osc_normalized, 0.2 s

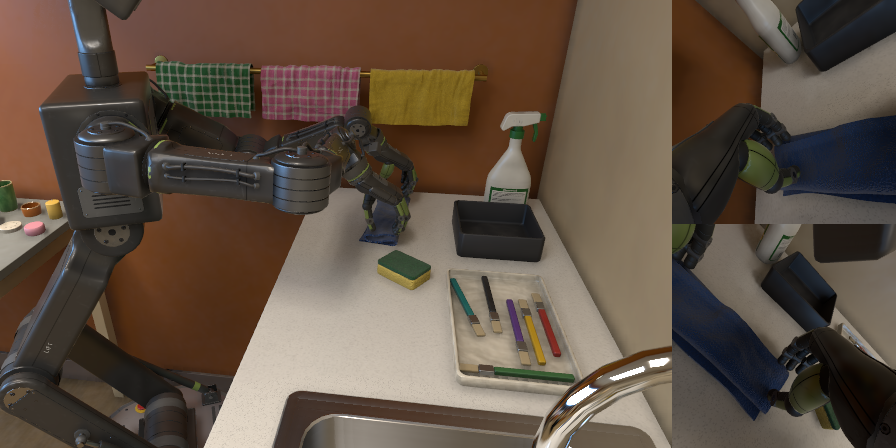R 573 -125 952, 1 -3 -100, 95 -30 2, 36, tips 15 22 125, 21 73 125, 4 73 126, -13 73 122, -28 75 109. L 674 43 951, 3 9 -100, -99 12 -2, 37, tips 15 -21 124, 21 -73 126, 4 -73 126, -13 -73 122, -27 -76 110. Base. Camera 176 -1070 1483, 25 85 -46, 96 -28 0

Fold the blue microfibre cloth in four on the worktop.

[-0.048, 0.046, -0.011, 0.004, -0.023, 0.039, 0.09, 0.000, 0.000, 0.000, 0.000, 0.000, 0.000, 0.000, 0.000, 0.000, 0.000, 0.000, 0.000, 0.000, 0.000, 0.000, -0.063, 0.039, -0.010, -0.032, -0.030, -0.009, 0.09, 0.000, 0.000, 0.000, 0.000, 0.000, 0.000, 0.000, 0.000, 0.000, 0.000, 0.000, 0.000, 0.000, 0.000, 0.000, 0.000, 0.000, 0.000]
